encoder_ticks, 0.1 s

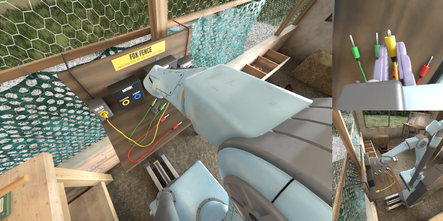R joints -90 21 -11 104 -37 50 54, 197 502 88, 38 20 -90, 49 -87 1, 12. Torso joints 433. Camera -18 240 507, 33 43 -84, 80 -60 0
1019,2284,1925,3226,1625,2616,2660,12,433

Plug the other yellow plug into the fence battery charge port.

1031,2245,1959,3168,1629,2698,2535,0,433
